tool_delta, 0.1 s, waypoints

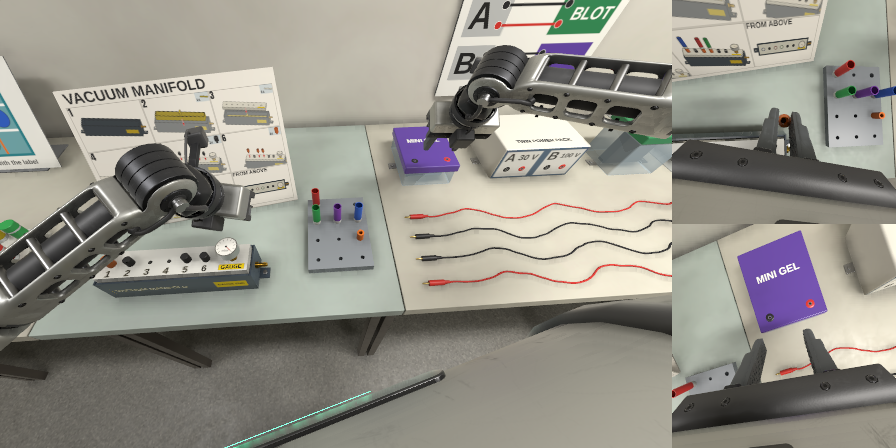R 227 373 482, 2 89 46, 100 0 -4, 50. L -180 395 318, 7 87 49, 99 0 -15, 15. Base. Head -18 54. Camera 538, 0 81 59, 100 0 0

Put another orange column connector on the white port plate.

R500500500 L481449486508500485485 B500500500
